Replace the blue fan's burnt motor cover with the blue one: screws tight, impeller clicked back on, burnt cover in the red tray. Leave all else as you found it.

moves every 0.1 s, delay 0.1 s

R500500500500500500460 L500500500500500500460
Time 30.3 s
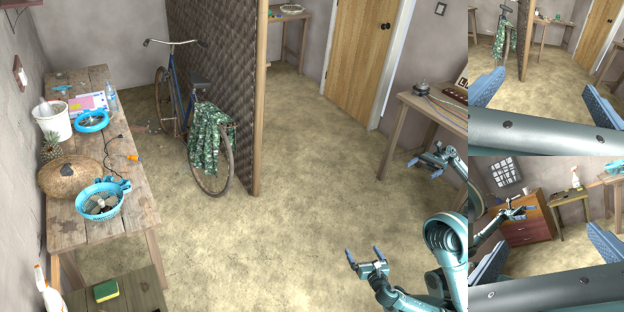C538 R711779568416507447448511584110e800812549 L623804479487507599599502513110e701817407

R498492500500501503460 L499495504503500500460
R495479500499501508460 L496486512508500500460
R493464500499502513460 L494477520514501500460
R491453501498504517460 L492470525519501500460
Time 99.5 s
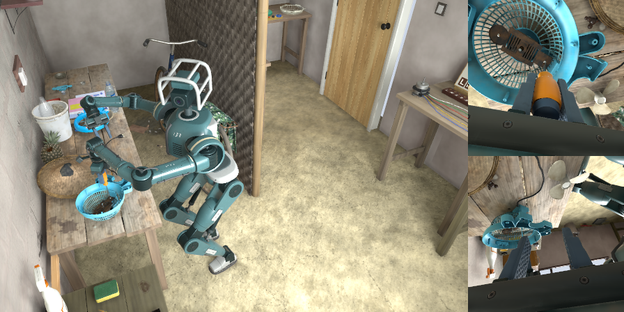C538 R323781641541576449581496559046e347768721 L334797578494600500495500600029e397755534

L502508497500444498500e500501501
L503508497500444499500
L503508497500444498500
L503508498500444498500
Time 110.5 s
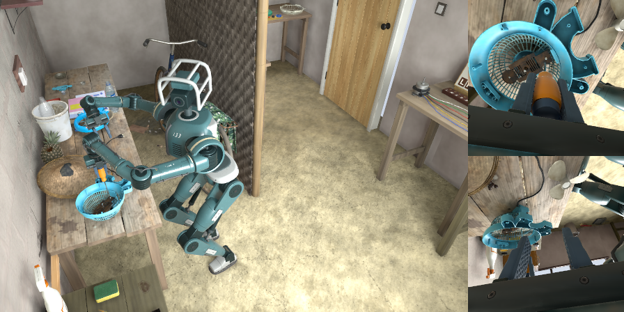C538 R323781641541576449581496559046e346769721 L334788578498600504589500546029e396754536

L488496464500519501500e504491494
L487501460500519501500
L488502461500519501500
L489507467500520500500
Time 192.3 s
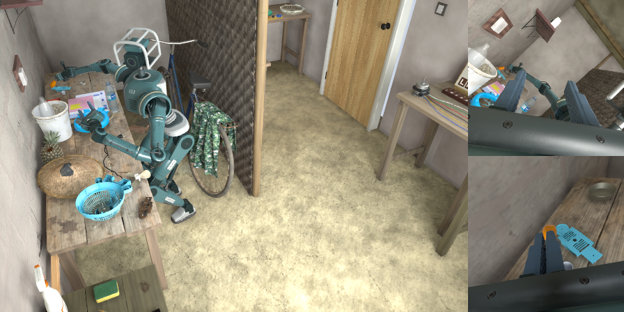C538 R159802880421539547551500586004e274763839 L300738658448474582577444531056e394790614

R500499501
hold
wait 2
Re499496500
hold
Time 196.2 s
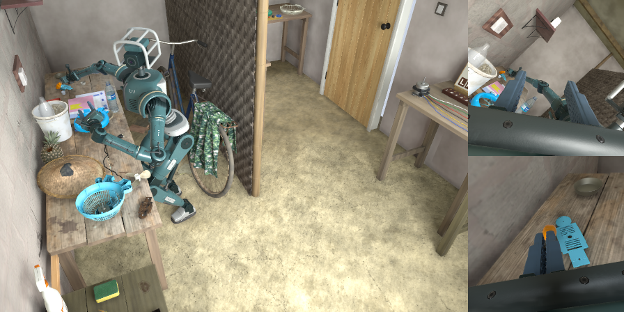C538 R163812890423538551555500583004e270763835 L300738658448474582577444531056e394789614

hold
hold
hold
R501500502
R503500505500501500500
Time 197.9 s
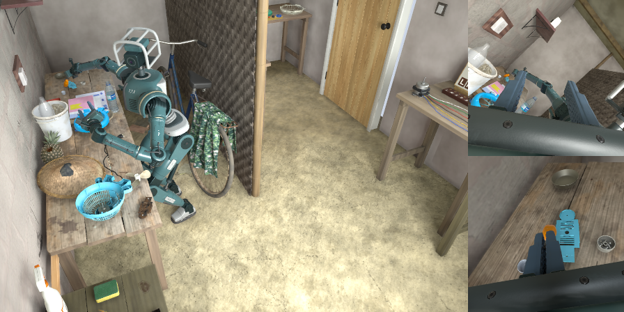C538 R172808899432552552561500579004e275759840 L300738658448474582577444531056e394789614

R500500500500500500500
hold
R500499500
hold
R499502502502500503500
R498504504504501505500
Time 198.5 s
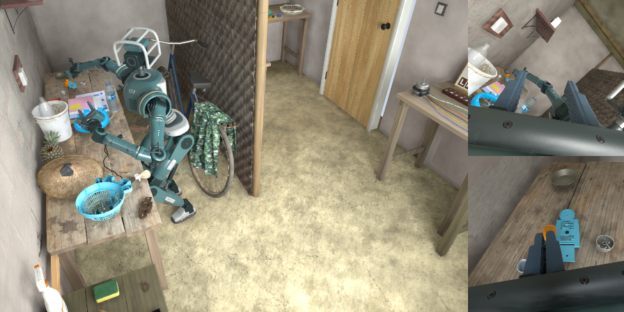C538 R172808899432551552561500579004e275759840 L300738658448474582577444531056e394789614

R499506507505501506500
R501506509504501506500
R505504509502501503500
R507500509500502500500
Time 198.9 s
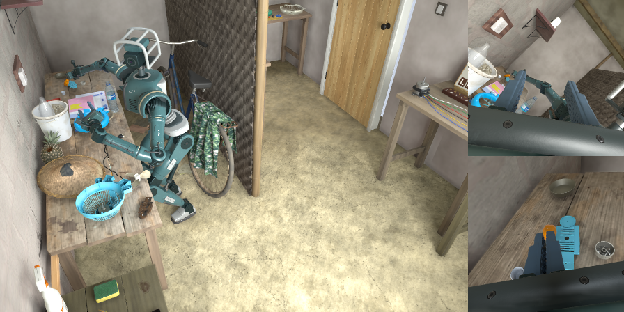C538 R172811902429542556562500579004e274761839 L300738658448474582577444531056e394789614

R507495509499502499500
R505492506499501499500
R503485503499501499500
R502480503
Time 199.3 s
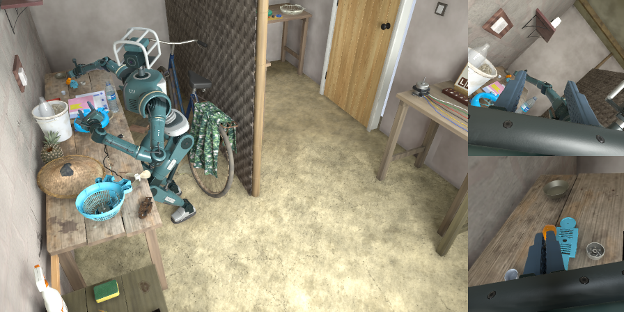C538 R175808905431544557563499577004e276761841 L300738658448474582577444531056e394789614

R507483511500502500500
R514491520500504500500
R519496527500505500500
R520498527500504501500
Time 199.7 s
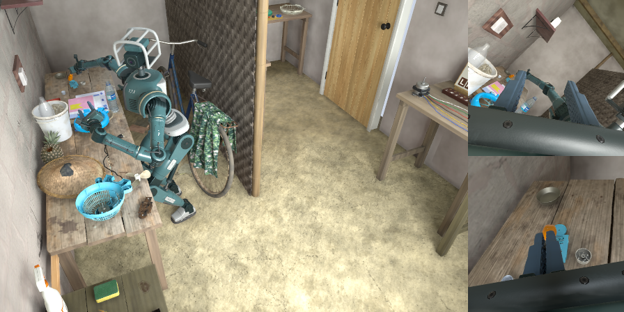C538 R180802912434545560567500574004e281759844 L300738658448474582577444531056e394789614

R518499523500504500500
R513500518500503500500
R507500510500502500500
hold
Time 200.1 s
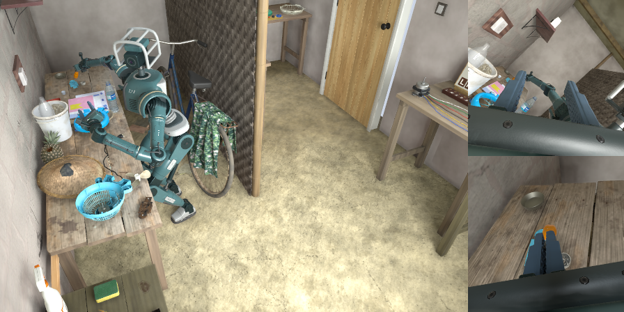C538 R186802920436545563570500571003e282759846 L300738658448474582577444531056e394789614

hold
hold
R500503501502500502500
R500507503503501503500
R501511503504501504500
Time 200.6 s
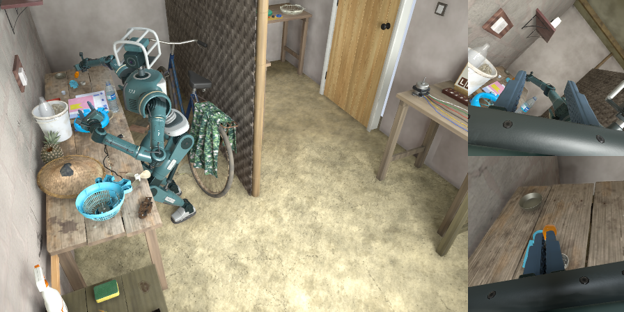C538 R187803920436544564571500571003e282759846 L300738658448474582577444531056e394789614

R501512503505500505500
R501512502503500504500
R500512501501501502500
R500512500
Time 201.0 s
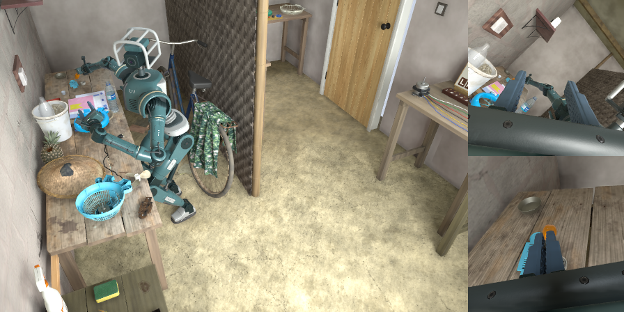C538 R187808922434536566571499571003e280761844 L300738658448474582577444531056e394789614

R500511500500500501500
R499507499499500500500
R495501495498499498500e500502498
R493496492497498497500
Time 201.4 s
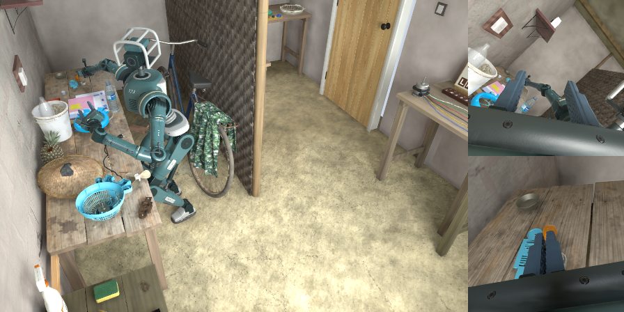C538 R187812921434536566571500570003e277764841 L300738658448474582577444531056e394789614

R493495492497498497500
R492495490498498497500
R493496489498498497500
R494496490498498498500
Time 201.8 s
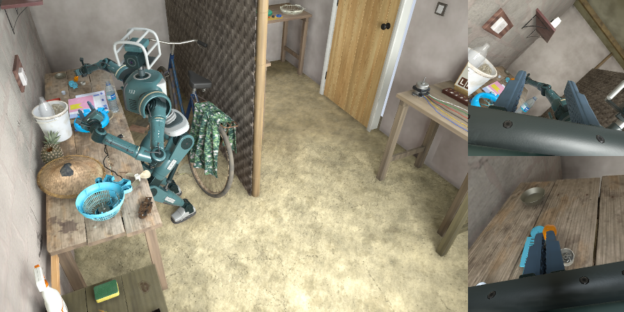C538 R184811918434542563569500572003e277763841 L300738658448474582577444531056e394790614

R494496491498498498500
R495497491498499498500
R496497492498499498500
R497498495499499498500
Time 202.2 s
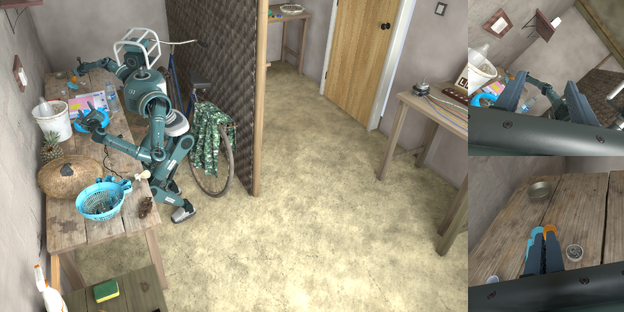C538 R181809913435546560568500574003e277761842 L300738658448474582577444531056e394790614

hold
hold
hold
R500498498499499499500
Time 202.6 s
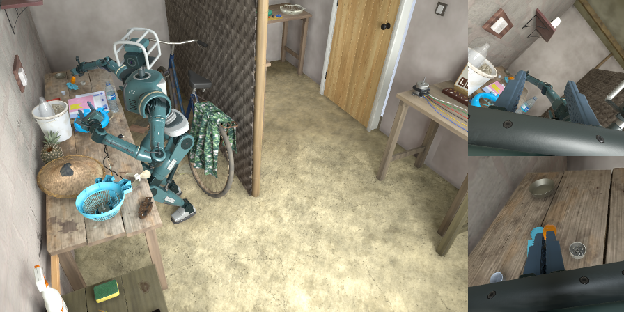C538 R180809912435548559567500574003e277761842 L300738658448474582577444531056e394790614

R500497495498499498500
R500495493497499497500
R499495491497499496500
R499495490496499496500
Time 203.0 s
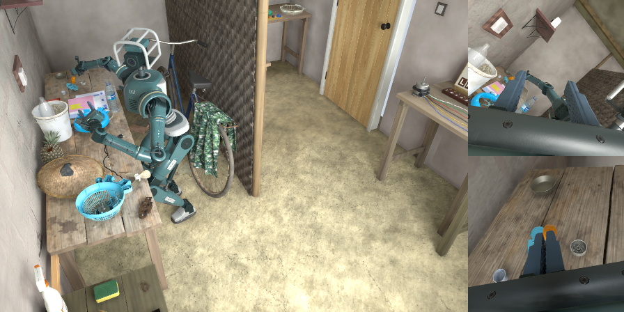C538 R180808910436552557566500575003e278760843 L300738658448474582577444531056e394790614

R500495490496499496500
R501496491497499496500
R502498493498499497500
R501499496
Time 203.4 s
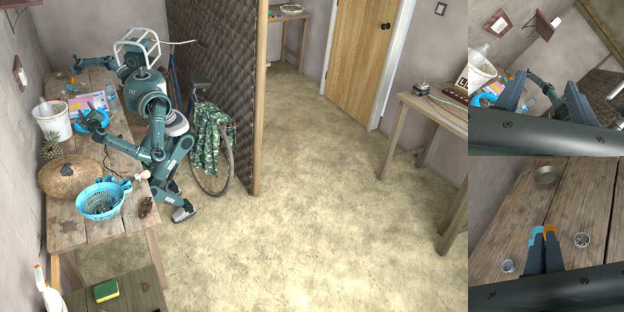C538 R180806906439559553565500576003e280759844 L300738658448474582577444531056e394790614

hold
hold
hold
R501500497
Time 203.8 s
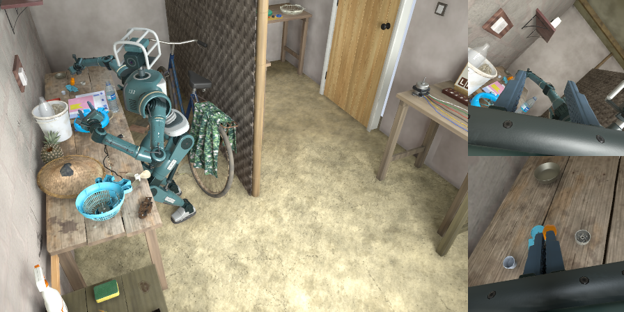C538 R181806905439560552565500576003e280759844 L300738658448474582577444531056e394790614

R502500493500499500500
R502500489
R502499487500498500500
R501497487
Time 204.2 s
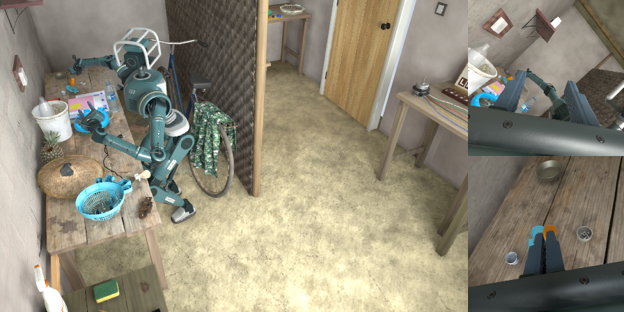C538 R181806902439560551564500577003e283759846 L300738658448474582577444531056e394790614

R501493490
R501484495500499501500
R504476497
R515472490
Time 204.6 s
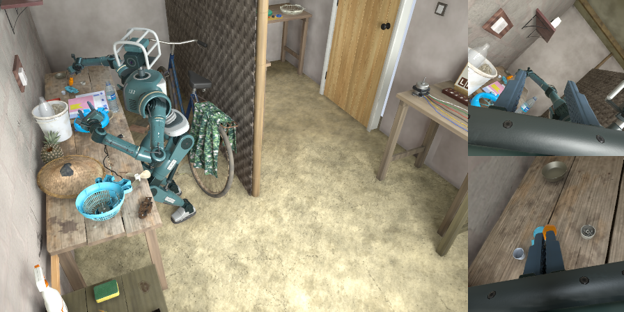C538 R182801898438560550563500578003e287759849 L300738658448474582577444531056e394790614

R526471479501500502500
R535471473502500503500
R539472470503500503500
R540474469503500503500
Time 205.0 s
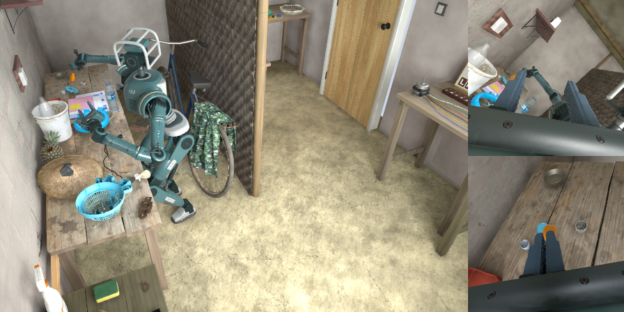C538 R193789889436557551563500578003e301761855 L300738658448474582577444531056e394790614

R538475469502500503500e536505508
R533480474501500502500e529504505
R525485480501500501500e521502503
R514492488e510502501
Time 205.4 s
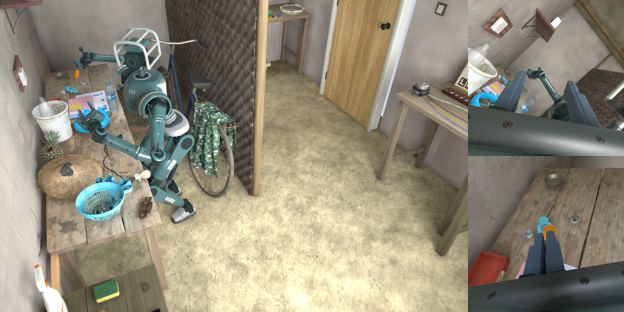C538 R208779877434553553563500578003e317763859 L300738658448474582577444531056e394790614

hold
hold
hold
hold
hold
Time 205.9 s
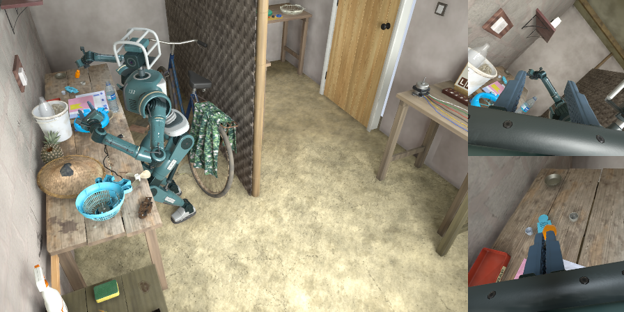C538 R210778875434553553563500578003e319763859 L300738658448474582577444531056e394790614

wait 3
R496492489497498501500
R491482477494496502500
R487474466492494503500
R485470460491493503500
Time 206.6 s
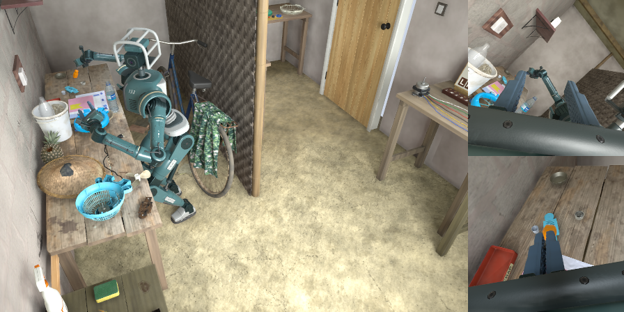C538 R208774870432555549561504579004e317763859 L300738658448474582577444531056e394790614

R485467456490493503500e475499495
R485467455489492503500e471498493
R486468455488492503500e472498492
R486469455488492502500
